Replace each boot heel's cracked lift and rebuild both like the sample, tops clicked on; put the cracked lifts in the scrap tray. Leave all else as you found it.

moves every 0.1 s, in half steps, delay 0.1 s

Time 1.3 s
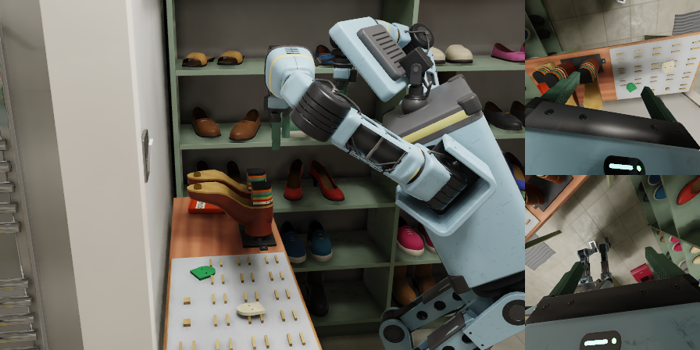C519 R564585674500600501524499597110e630536714 L514590591500600500476500403110e531553518

hold
B505500502
B517500506
B533500512
B546500517
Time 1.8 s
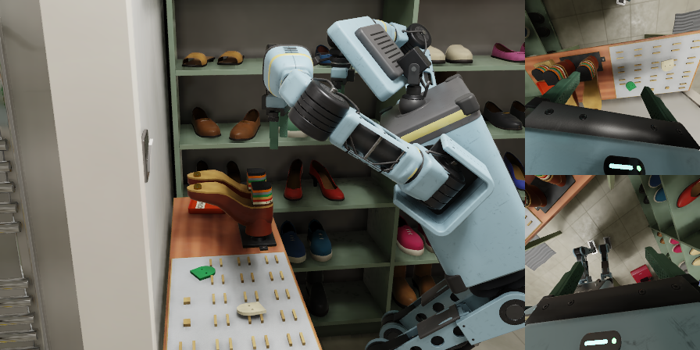C519 R560585674499600501523499597110e626536715 L511589591499600500477500403110e529553518

B553501520
B553501520
B546501517
B534500513
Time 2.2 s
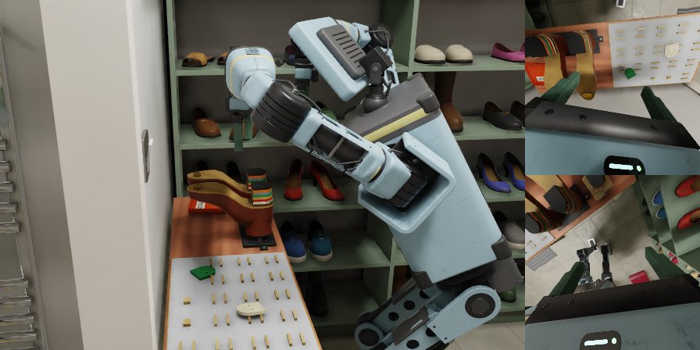C519 R531586674500600501517499598110e598536719 L487591589500600500483500402110e512553517

B519500507
hold
hold
hold
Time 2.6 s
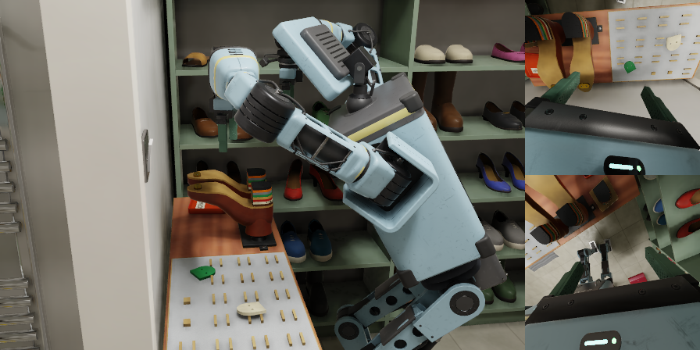C519 R523585674500600501516499599110e584536721 L480590588500600500484500401110e504553516

hold
hold
hold
hold
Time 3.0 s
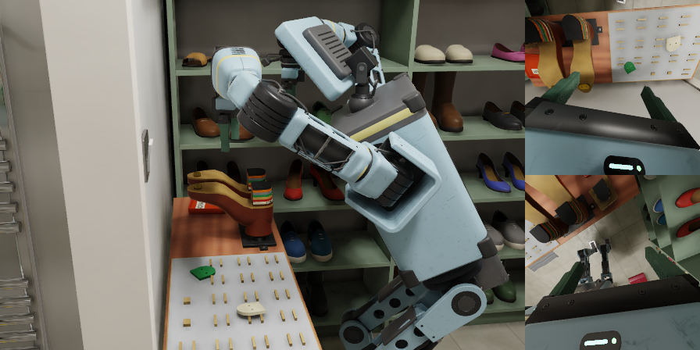C519 R523585674500600501516499599110e585536721 L481590588500600500484500401110e504553516

hold
hold
hold
R503516509499504503460 L496516495500486500460
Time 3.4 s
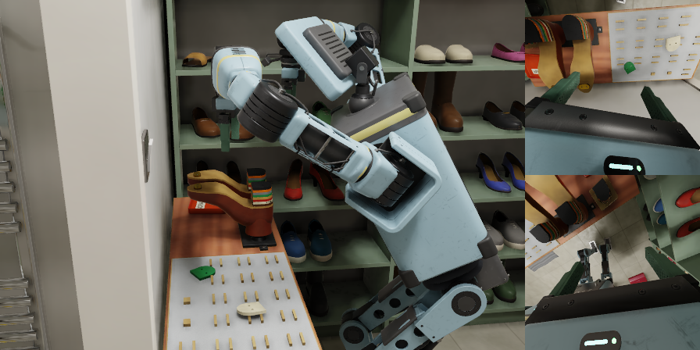C519 R523585674500600501516499599110e585536721 L481590588500600500484500401110e504553516

R507534519498508507460 L491534488500468500460
R511556530492512514460 L487558481500448500462
R512570538484514519500 L483574477500434500500e498518473
R512568538476508522500 L480586473500424500500e500518472
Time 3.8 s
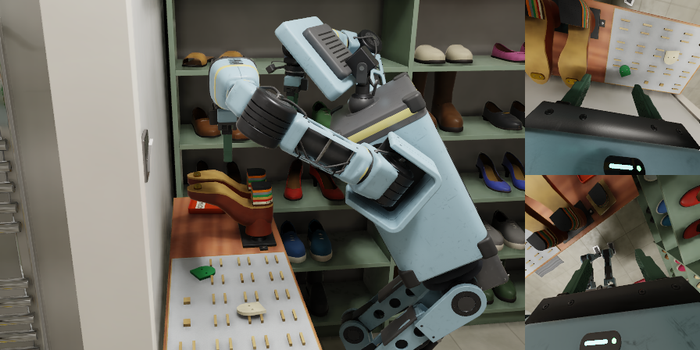C519 R525594679492600497522505597070e589542727 L479600584500600500514500401067e504555513

R511558530474502522500 L480588473500420500500
R508546521474498522500 L481584473500424500500
R503534514477496519500 L482576475500430500500
R501530508477494517500 L483574477500434500500e497518486
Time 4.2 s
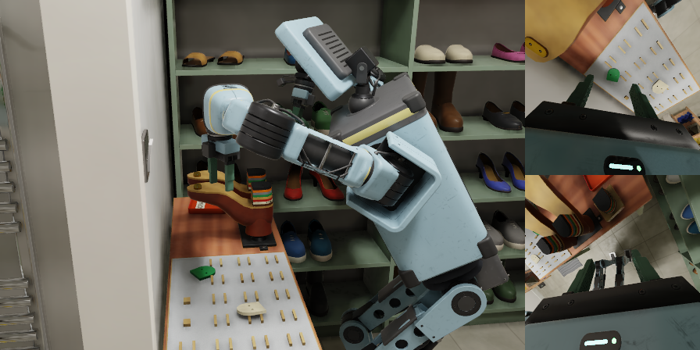C519 R527606685475594477521528594066e598572743 L474618579500600500566500425065e503560508

R500530506477492517500 L483572477500434500500
R500530506477492517500e491662493 L482574475500430500500
R499530503475490518500 L481582473500426500500
R497530497473488520500 L479588472498420501500
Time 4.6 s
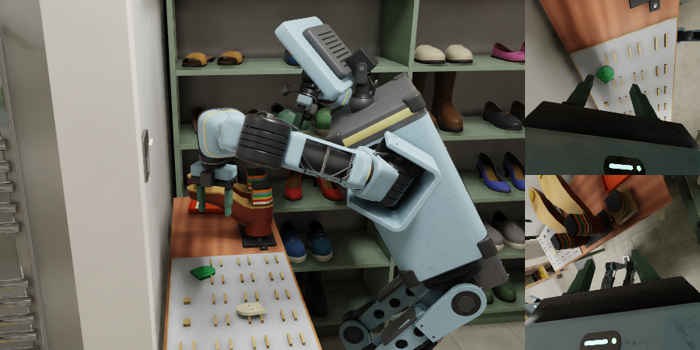C519 R527612687465584459510547588066e597609745 L470635573501600500595500468065e502565505

R487532488476484522500 L479590472498418501500e490528497
R479534478479482518500 L479588472501420502500e492526496
R466528459493482509500 L482576475501430502500
R456524444507482502500e483426534 L485568478500440500500
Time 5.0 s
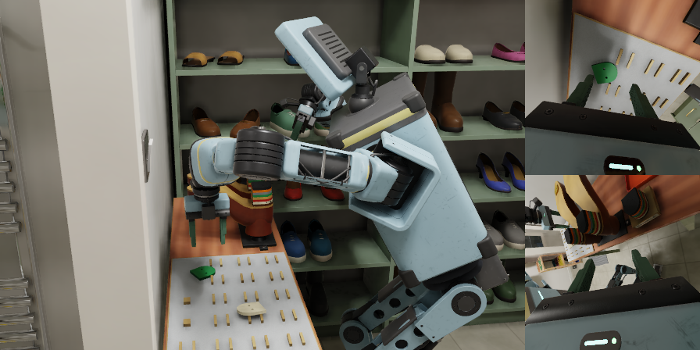C519 R524619683460570441492561579066e597634737 L466655567500600500596500528065e500572504

R462518450513486500500e486386543 L487550483500454500500
R478510470512492498500 L493526492500476500500
R488504485509498497500 L499510496501490502500
R490502489507500495500 L499506498501492502500e500512494
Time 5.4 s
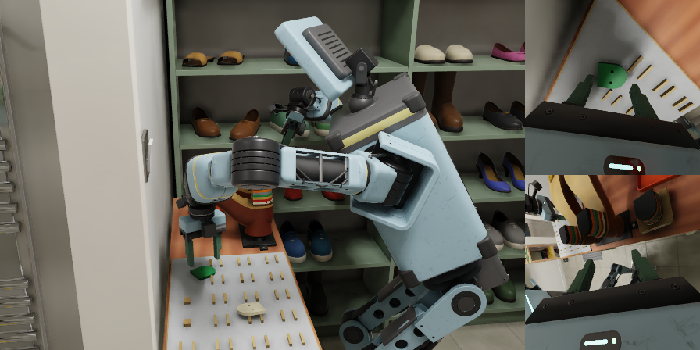C519 R517623674466576444485555582066e593616744 L464663564501600500585499553065e498576504

R489502487505498496500e476468505 L499508496500492500500e499516496
R488502485508498497500e469482503 L497508497500494500500e499510498
R489504487509498497500e458500496 L497508499500494500500e502508499
R491502488508498497500e452522492 L499506498500494500500e497510497
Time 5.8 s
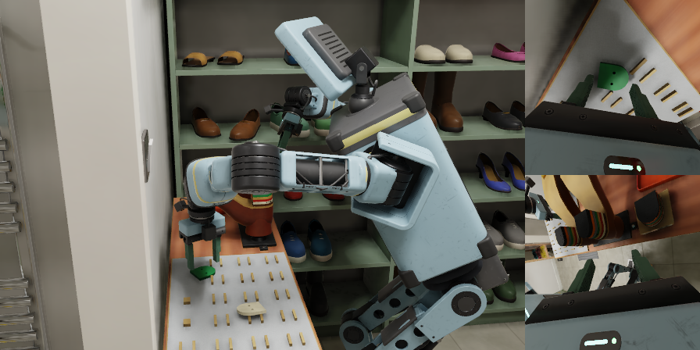C519 R515623671469580448486550585066e588608745 L463665564500600500581500558065e498579503

R488502485507498495500 L497506499500494500500e499508498
R481506473516496492500 L499506498e499508498
R471504462526494488500 L499502498500498500500
R466504455530496484500 L499502498
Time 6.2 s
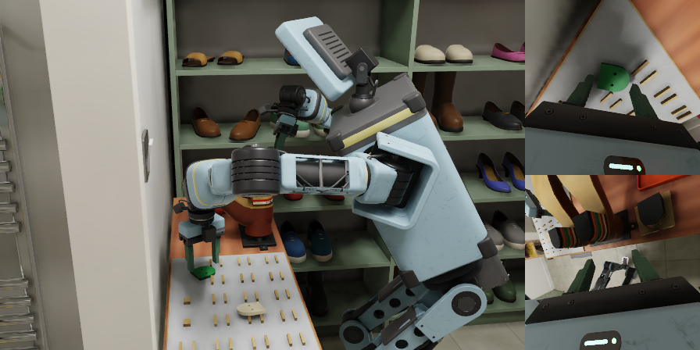C519 R511624667474586455486543589066e573615742 L463666564500600500579500561065e498580502

R466502453532496484500e364482439
R466500453534496483500e383452443
R466498455534496483500e397436440
R468498459532496484500e414436440
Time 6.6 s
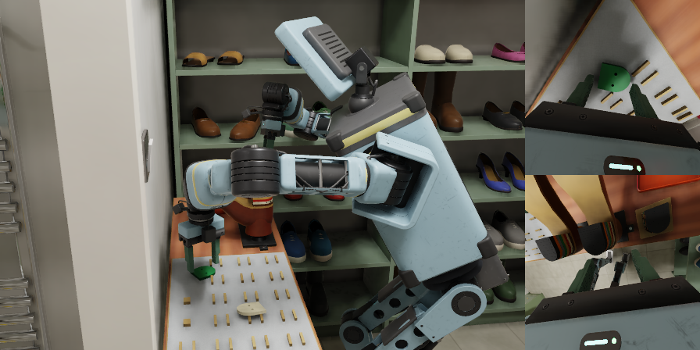C519 R503625657487596477488521597066e544612729 L463666563500600500579500561065e498580502

R470500460530496484500e425442436
R476500469525496487500e446450447
R483498478518498491500e464464460
R491498488509500497500e481482477
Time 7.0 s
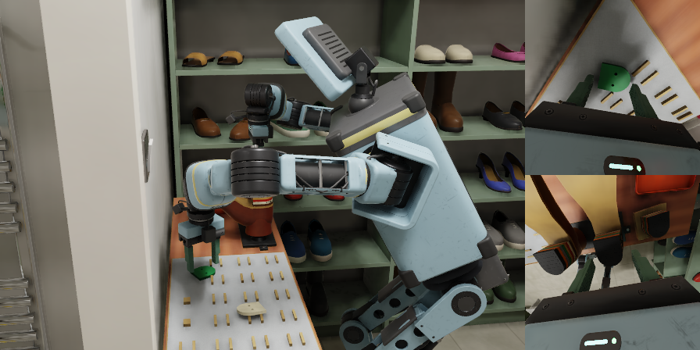C519 R497624649499600498486502599066e527600716 L463666563500600500579500561065e498580502

Re495492493
hold
hold
hold
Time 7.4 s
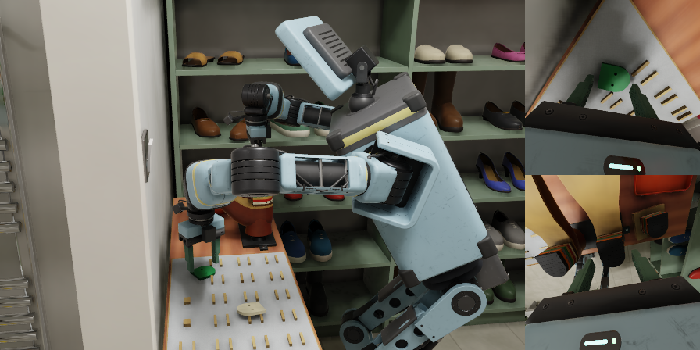C519 R497624648500600500486500599066e525597713 L463666563500600500579500561065e498580502

hold
R500512500500502500500
R499524498499504503500e505504507
R499526498e509494514
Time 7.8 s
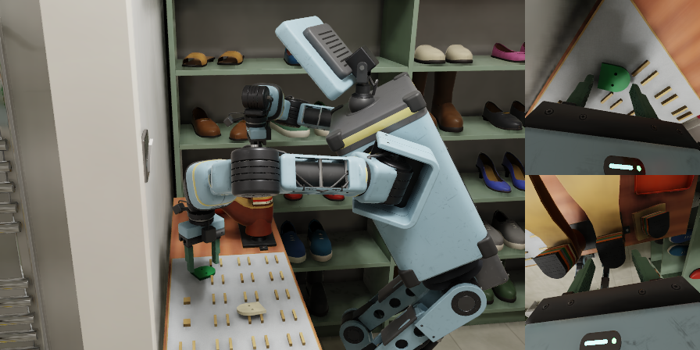C519 R497626648500600500487500599066e525597714 L463666563500600500579500561065e498580502

R500522500e508492510
R502512499
R500506500
hold
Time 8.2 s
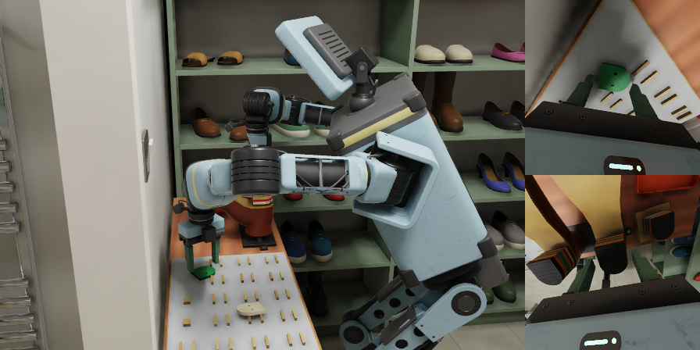C519 R497630647499600500488500599066e526596715 L463666563500600500579500561065e498580502

hold
R501500502500500500460
R500500500500500500460
R500500500500500500460
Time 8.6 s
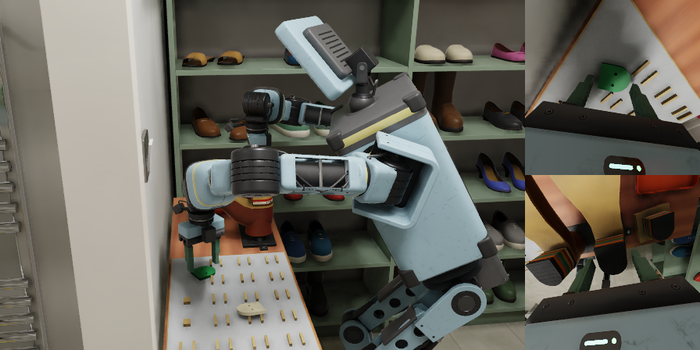C519 R497630648499600500488500599058e526597715 L463666563500600500579500561065e498580502

R500500500500500500460
R500498500500500500490
R500490500500500500490
R500482500500500500490e500478500
R500474500e503466503
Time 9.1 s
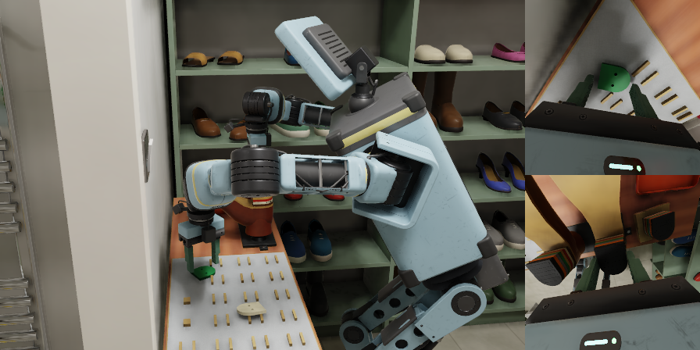C519 R497630648499600499488500599048e526597715 L463667563500600500579500561065e498580502

R502480499e503470501
R500498500e503484503
R499514503e503494503
R500516500e503494503
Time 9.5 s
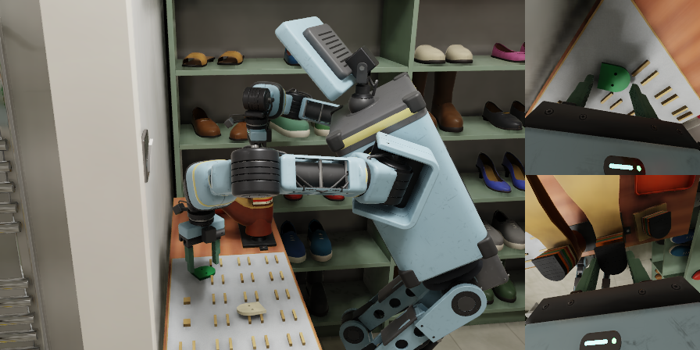C519 R497627648499600500488500599048e527591716 L463667563500600500579500561065e498581502

R500516500e503494503
R500510500e503494503
Re499500498
hold
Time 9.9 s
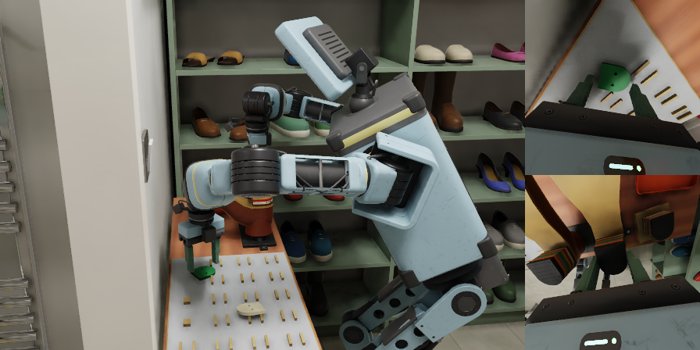C519 R497630648499600499488500599048e528590717 L463666563500600500579500561065e498580502

hold
R500500500500500500512 L501510504
R500502500 L505522507502502499500
R500512500 L504526505
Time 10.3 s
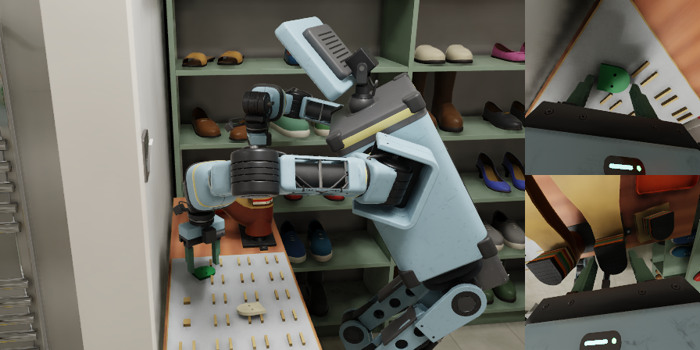C519 R497630648499600500488500599060e528590717 L463668564501600500579499561065e498581502

R500522500 L501520502
R500524500 L500512500
R500522500
R500514500
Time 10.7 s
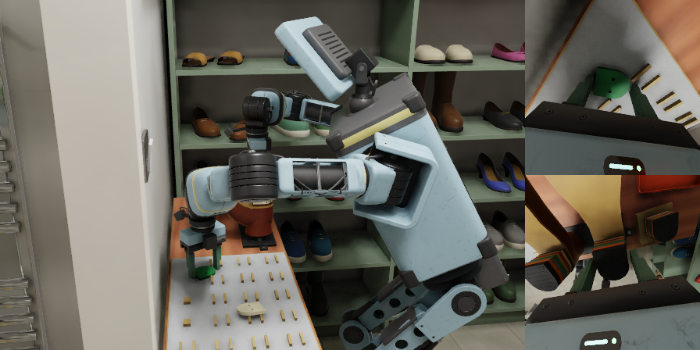C519 R497634648499600500488500599060e528592717 L464672564501600501580499561065e497583503

hold
hold
R500498500500500500460 L500500500500500500460
R500498500500500500460 L500500500500500500460
R500500500500500500460 L500500500500500500460
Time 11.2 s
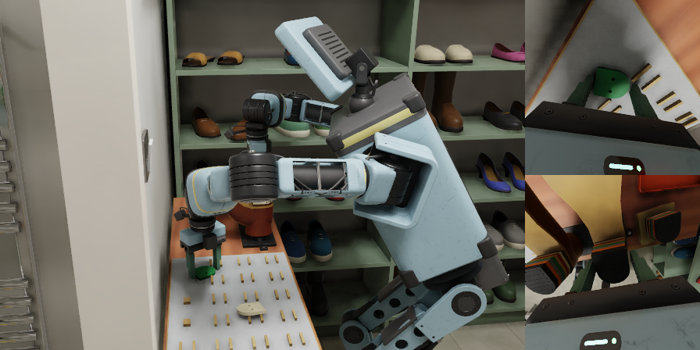C519 R497635648499600500488500599060e528593717 L464672564501600501580499561063e497583503

R500500500500500500490 L500500500500500500490
R500498500500500500490 L500496500500500500490
R500488500500500500490 L500480500500500500490
R500474500 L499460503
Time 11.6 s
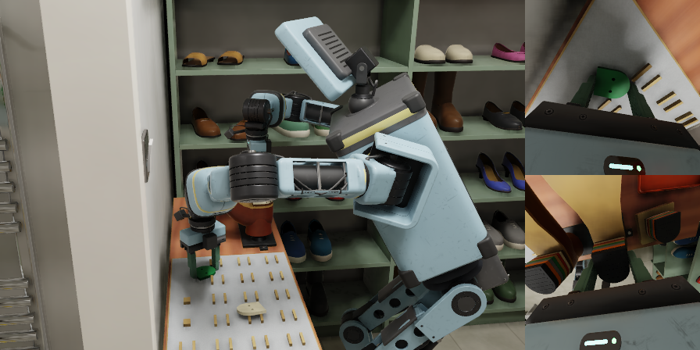C519 R497635648499600500488500599052e528593717 L464671564501600501580499561057e497583503

R500460500 L502434506500504500500
R499452503e501468497 L506412511499508498500e512454498
R490448512500502500500e510450503 L506400517500510500500e512448504
R478452527500506500500e514454508 L510396526500514500500e512450508
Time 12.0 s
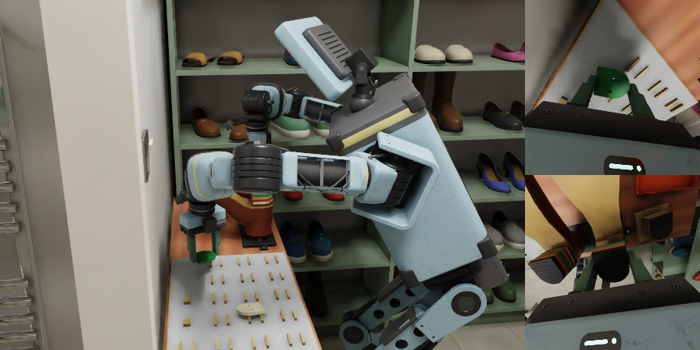C519 R496627648499600500488500599052e528589716 L464658565501600501581499558057e499577502

R459472551500510500500e519482516 L517400534497514499500
R445496570500512500500e518502519 L519404546498514501500
R437516577500514500500e515512518 L525416563500516500500
R437528577500514500500 L532432576500516500500
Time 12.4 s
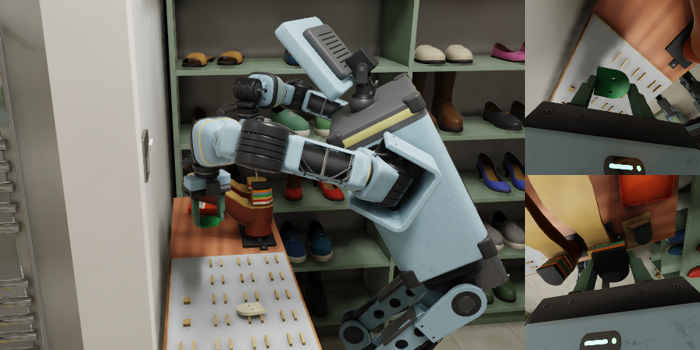C519 R488621658499600499494501600052e531583720 L467636573500600500587500550057e501566505

R440540573502514499500 L538450586500518500500
R443550570502516499500 L541464594500518500500
R445562565500518500500 L542480597500518500500
R449570559501516502500 L543492599500516500500e491486584
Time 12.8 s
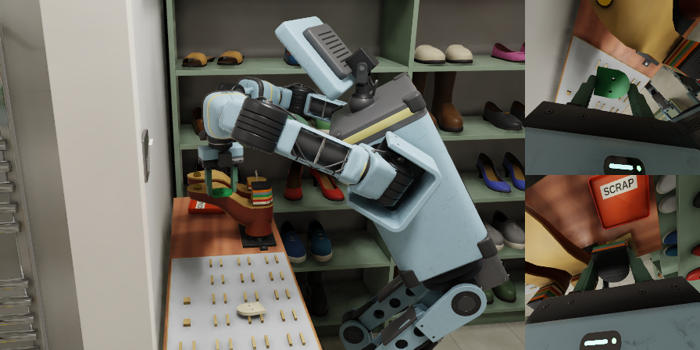C519 R475629674500600500506500600052e533588722 L476624591500600500593500537057e500559519

R456576553501514502500 L543500599502514499500e495488585
R462584546501516502500 L546500600502514499500
R467586538501514502500 L545500599500514500500
R471584532500512500500 L543500599500512500500
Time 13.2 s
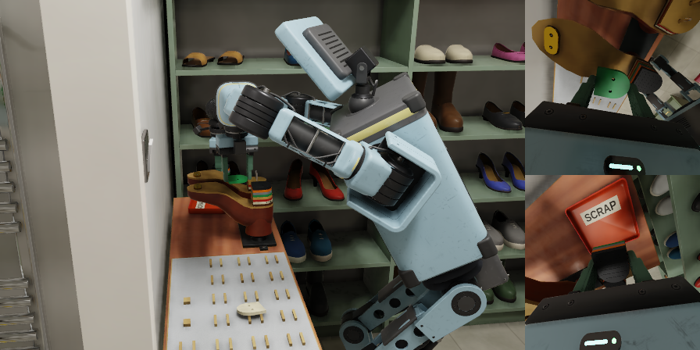C519 R465646686500600500518500598052e533596722 L485623613500600500596500526057e498557538

R482576520500508500500 L542500595503512501500
R491564510 L539500588503512501500
R497546503 L531500565500510500500
R500530500 L520500542500506500500e513500542
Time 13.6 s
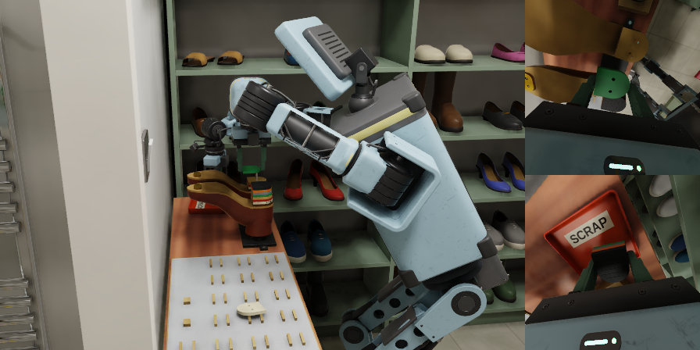C519 R461663692500600500524500597052e531603721 L495623634500600500599500517057e500558558

R499516498 L510500520
hold
hold
hold
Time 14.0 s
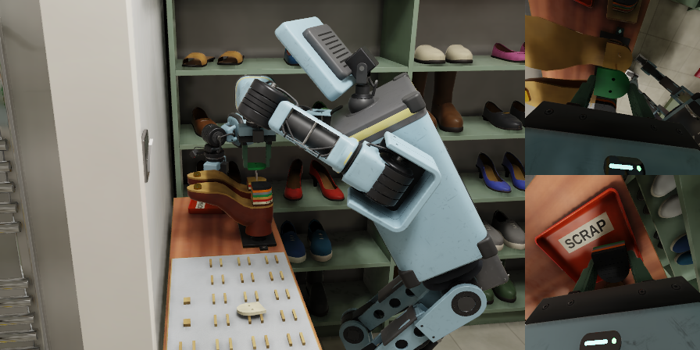C519 R460667692500600500524500597052e531605720 L497623640500600500599500514057e502559563

hold
Le493512498
L500500500e487524499
Le484530497
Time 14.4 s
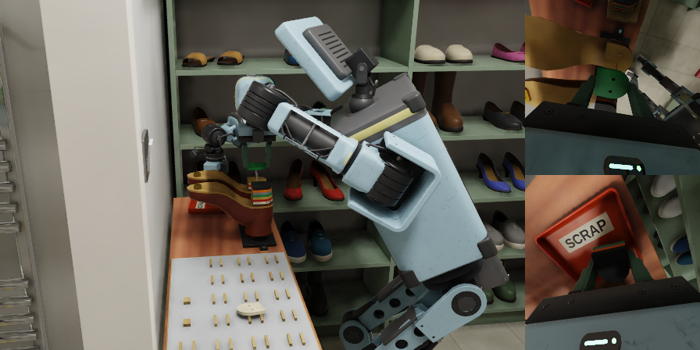C519 R461667692500600500524500597052e531605720 L497623640500600500599500514057e501560563

R502506499 L498502507
R504516499 L500506517
R504524500 L502512529500502500500
R503526501500502500500 L501516536
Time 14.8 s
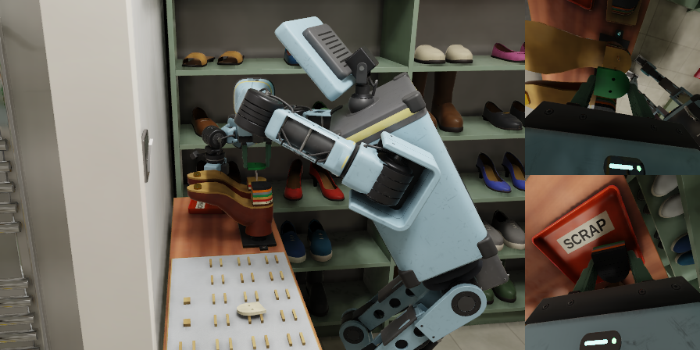C519 R461669691500600500524500597052e531606720 L497623642500600500599500514057e499564564

R500522500 L500518530502500499500
R497514499 L502518516
R499506498 L500514506
R500506500
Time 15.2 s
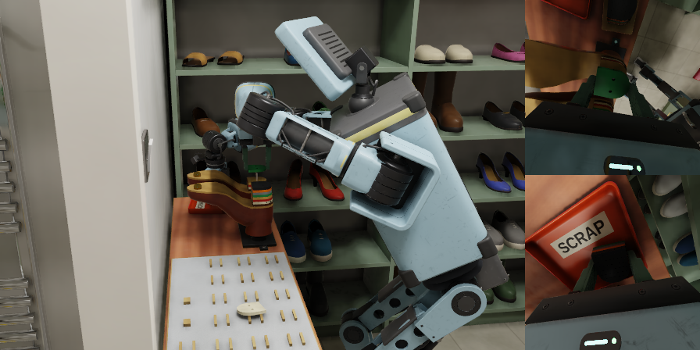C519 R461673692500600500525500597052e531608720 L498627647501600501599499514057e500567570

R500506500
hold
R500500500
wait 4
R500500500500500500510 L500502500
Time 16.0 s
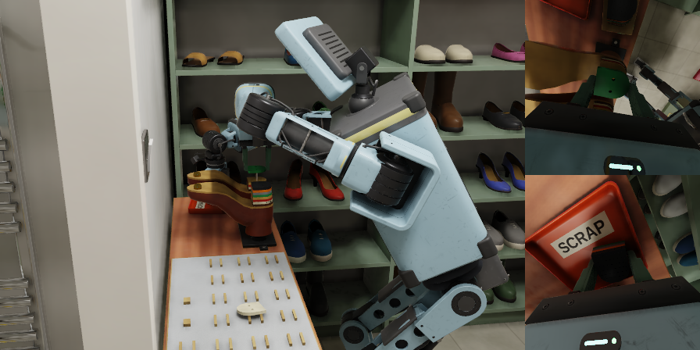C519 R461673691500600500525500597052e531608720 L497628648501600501599499514057e500567570

R500500500500500500504 L500506500
L502510499
L502510499
R500498500 L500510500
